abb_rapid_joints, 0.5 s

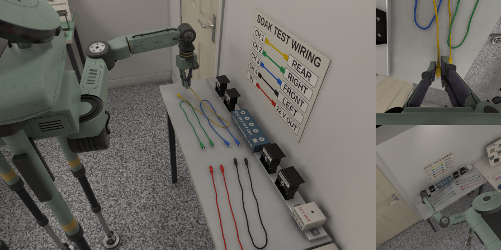R joints -86 104 86 84 -103 -95 -107, 646 387 74, 0 1 -100, -95 -30 -1, 10. Torso joints 575. Base. Camera 374 -657 756, 19 73 -66, 97 -26 -1
MoveAbsJ [-85.8,103.8,86.5,83.9,-103.0,-94.6,-106.7], vmax, fine, tool0;
g_MoveTo 10.0;
Set_torso [575.2];
Set_base [0.0,0.0,0.0];

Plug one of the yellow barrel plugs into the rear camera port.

MoveAbsJ [-80.2,106.0,80.8,83.4,-104.8,-100.5,-75.2], vmax, fine, tool0;
g_MoveTo 0.0;
